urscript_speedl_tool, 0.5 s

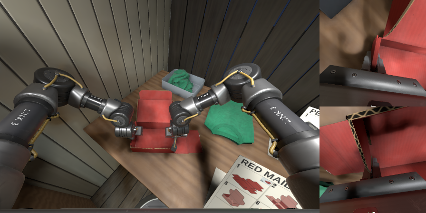R 85 643 353, 0 95 31, -100 0 0, 2. L -145 632 376, 2 88 47, 100 0 -4, 11. Base. Head 0 48. Camera 664, 0 74 68, 100 0 0

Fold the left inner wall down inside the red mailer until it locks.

speedl(in_tool([0.000, 0.000, 0.000, 0.00, 0.00, 0.00]), a=5) # right
rq_move(254) # right
speedl(in_tool([-0.010, 0.001, 0.018, -0.01, 0.00, -0.01]), a=5) # left
rq_move(231) # left
set_base([0.000, 0.000, 0.000])
set_head([0.00, 0.00])
